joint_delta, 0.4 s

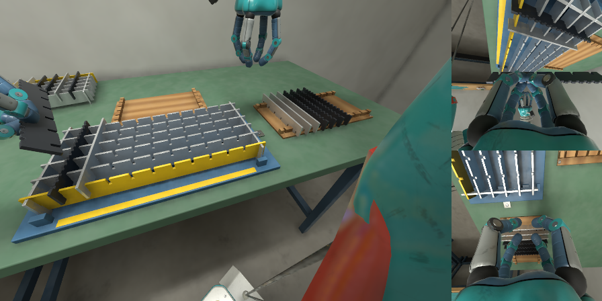R joints 55 85 -57 120 -90 84 -58, 378 -377 165, 0 -2 -100, 28 -96 2, 27, tips 0 -20 123, 20 0 123, 0 20 123, -20 0 123. L joints 87 46 -92 107 -75 32 109, 412 1 165, -1 -65 -76, 75 50 -43, 3, tips 0 7 122, 7 0 123, 0 -9 123, -9 0 122. Torso joints 528. Base. Head -44 44. Camera 135 -57 266, 52 -50 -69, -70 -72 0

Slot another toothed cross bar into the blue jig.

R498498498499497497500501t500500500i500500500m500500500r500500500 L608364425423445611540497t501483488i473500478m502526480r524500483 T503 B500500500
